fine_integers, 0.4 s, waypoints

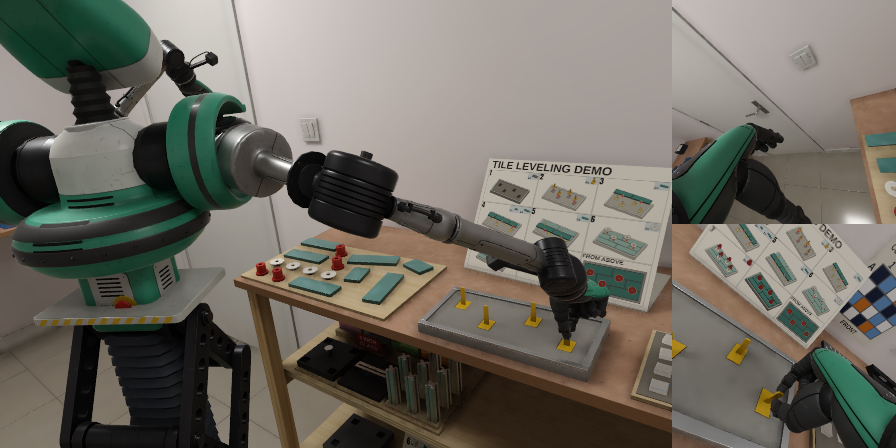R 65 -777 908, 8 -6 -99, 82 -56 11, 2, tips 17 34 124, 17 57 125, 6 45 64, -10 42 56, -22 42 51. L 548 60 1295, 0 0 -100, -100 0 0, 96, tips 15 12 123, 21 -106 124, 4 -106 125, -13 -107 122, -28 -104 102. Base. Camera -705 -555 1412, 92 21 -33, 18 -97 -13
6483,-77693,90849,26939,14198,670,187,1668,3414,12379,1672,5735,12509,636,4468,6365,-1043,4243,5650,-2225,4218,5130,54786,6039,129457,22202,-22212,-5,9600,1509,1198,12309,2107,-10567,12423,400,-10621,12529,-1252,-10689,12155,-2811,-10439,10221,0,0,0

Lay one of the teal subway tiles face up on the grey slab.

6507,-77586,91846,26938,14198,677,336,1598,3385,12377,1570,6048,12511,640,4198,7160,-1040,4035,6410,-2067,3838,5758,54811,6045,129473,22201,-22211,-4,9600,1509,1198,12309,2107,-10567,12423,400,-10621,12529,-1252,-10689,12155,-2811,-10439,10221,19,6,3
